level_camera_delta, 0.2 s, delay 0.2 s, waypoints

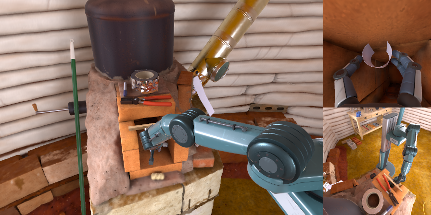R -29 705 778, 7 73 68, -100 0 10, 62, tips 0 -39 122, 10 37 123, -10 37 123. Camera 795, 0 54 84, 100 0 0

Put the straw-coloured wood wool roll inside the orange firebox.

R500490490499500500503t500499500i500501500m500501500
